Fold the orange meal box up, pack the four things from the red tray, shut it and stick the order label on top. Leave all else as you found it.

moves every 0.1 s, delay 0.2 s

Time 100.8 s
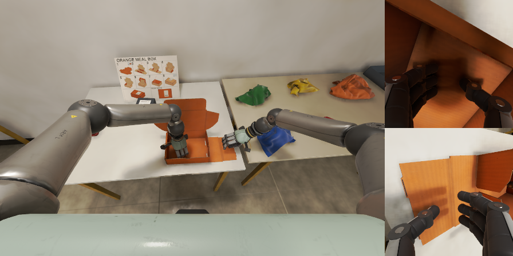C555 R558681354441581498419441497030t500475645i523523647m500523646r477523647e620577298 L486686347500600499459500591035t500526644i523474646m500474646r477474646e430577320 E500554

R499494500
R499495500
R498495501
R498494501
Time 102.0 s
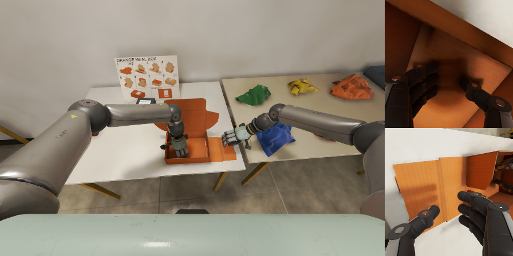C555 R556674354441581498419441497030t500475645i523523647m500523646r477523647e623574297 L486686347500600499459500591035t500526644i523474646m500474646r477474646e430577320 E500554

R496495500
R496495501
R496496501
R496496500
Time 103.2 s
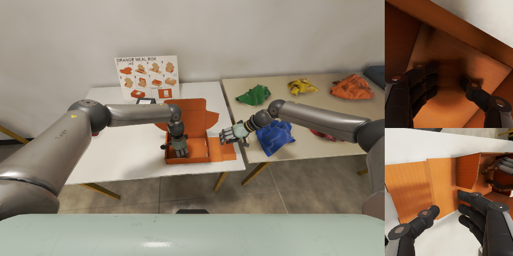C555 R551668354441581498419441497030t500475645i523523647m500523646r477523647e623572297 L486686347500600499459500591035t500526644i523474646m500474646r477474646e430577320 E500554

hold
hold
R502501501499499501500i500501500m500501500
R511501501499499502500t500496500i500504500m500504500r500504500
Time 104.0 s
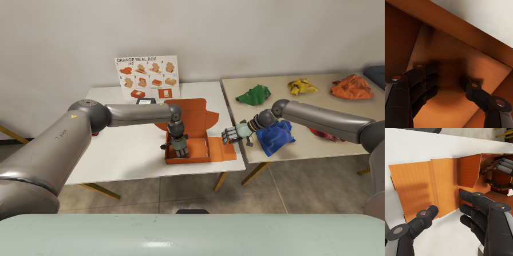C555 R557668354438579497421438497036t500472645i523527647m500526647r477527647e625571296 L487686347500600499459500591035t500526644i523474646m500474646r477474646e430577320 E500554

R525521502499500506500
R509526501500500505500
R497526500500500504500
R486518499
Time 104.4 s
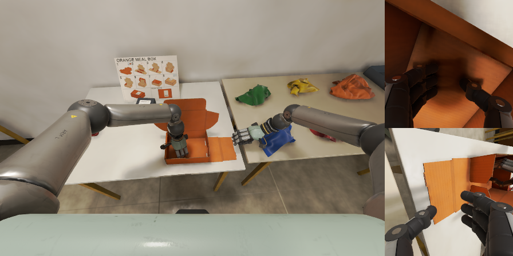C555 R571674354431572497428431497039t500471645i523528647m500528647r477528647e625573295 L486686347500600499459500591035t500526644i523474646m500474646r477474646e430577320 E500554

R477506499
R474497498500500499500
R476491498500500497500
R480483497501500495500
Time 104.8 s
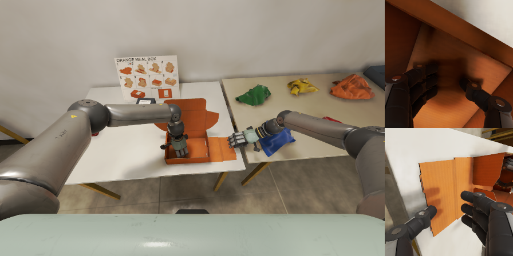C555 R563679354429570496430429497039t500471645i523528647m500528647r477528647e621579296 L486686347500600499459500591035t500526644i523474646m500474646r477474646e430577320 E500554

R482475495501500493500
R485472492503497494500
R485471489506493495500
R485475485510488499500e511484495
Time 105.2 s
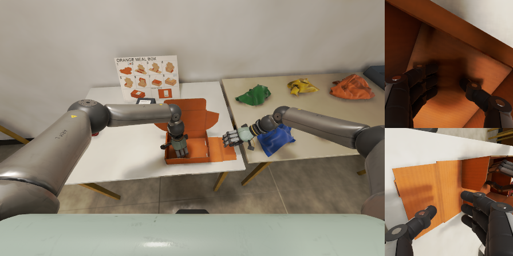C555 R556671352435576497424435496040t500471645i523528647m500528647r477528647e624575294 L486686347500600499459500591035t500526644i523474646m500474646r477474646e430577320 E500554

R483477483515482502500
R482482480518477501500
R480485480519475499500
R479488482521474497500
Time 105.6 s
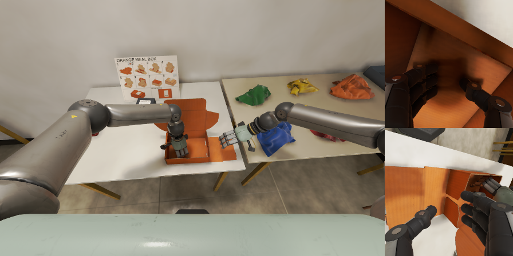C555 R550661345437577497427439468040t500471645i523528647m500528647r477528647e629569291 L486686348500600499459500591035t500526644i523474646m500474646r477474646e430577320 E500554

R480491482522473495500
R480494483522473493500
R481497485522473491500
R483501489522474487500e488491517
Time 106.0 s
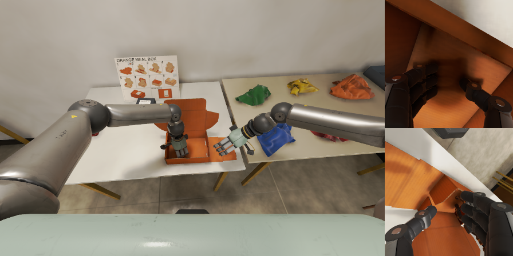C555 R541656337443582499446461426040t500471645i523528647m500528647r477528647e631565291 L486686348500600499459500591035t500526644i523474646m500474646r477474646e430577320 E500554

R485504492522476483500
R484506494522478482500
R483508494521480481500
R480512495522484479500
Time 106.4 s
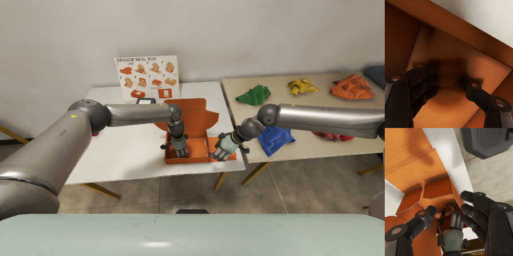C555 R534657333461591509475499403040t500471645i523528647m500528647r477528647e626561298 L486686348500600499459500591035t500526644i523474646m500474646r477474646e430577320 E500554

R479515497524489478500
R481517498523496481500
R484517500520502486500
R488515506514504492500
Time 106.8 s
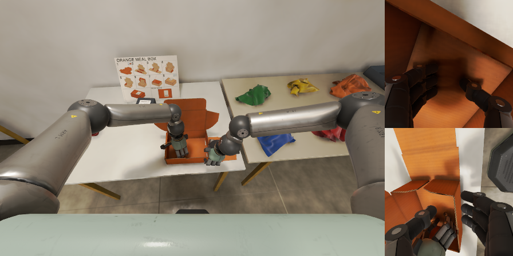C555 R527662331485593534502535406040t500471645i523528647m500528647r477528647e609564311 L486686348500600499459500591035t500526644i523474646m500474646r477474646e430577320 E500554

R492512511507503496500
R496513509501502498500
R497515503496501498500
R499516502493500497500e491501502
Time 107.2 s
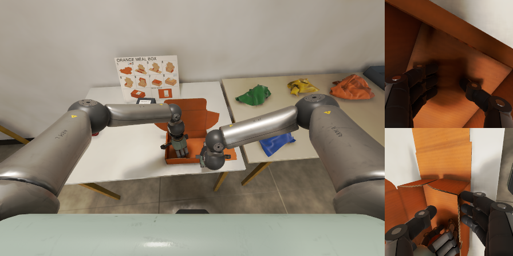C555 R523668334497587550503550413040t500471645i523528647m500528647r477528647e590572318 L487686348500600499459501591035t500526644i523474646m500474646r477474646e431577320 E500554

R501515503491499495500e491499503
R505512502493493494500
R509510499497485493500
R513508497501476492500
